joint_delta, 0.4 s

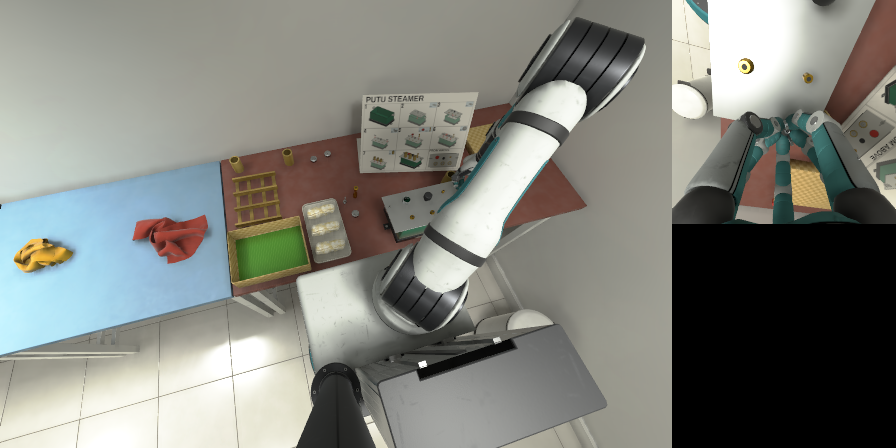R joints 51 44 104 0 32 -11, 389 -409 135, 0 0 -100, 76 -65 0, 10, tips 0 -12 146, 15 -5 147, 9 13 146, -8 9 146, -10 -4 145. Torso joints 812. Base. Camera 1 168 936, 41 -11 -90, -27 -96 0

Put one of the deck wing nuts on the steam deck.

R504500503501498495490t500502499i494502497m497495497r503498498l501501499 B500500500
